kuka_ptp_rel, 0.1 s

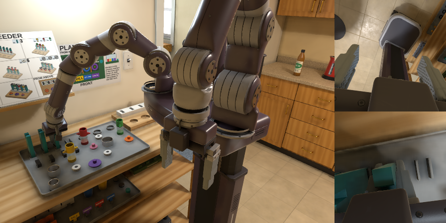R joints 34 53 51 49 110 -23 -65, 422 -534 931, 4 -47 -88, -99 -10 1, 20. L joints 17 -7 19 133 0 36 0, 280 255 1214, -1 0 -100, 29 -96 0, 94. Torso joints 909. Base. Camera 551 548 1538, -54 -73 -42, -81 58 3

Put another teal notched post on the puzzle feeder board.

R: PTP_REL {A1 -0.47, A2 -3.06, A3 1.21, A4 2.04, A5 -0.22, A6 -0.13, A7 0.69}
R: GRIP(0.5)
L: PTP_REL {A1 0.04, A2 0.00, A3 0.00, A4 0.00, A5 0.01, A6 0.00, A7 -0.05}
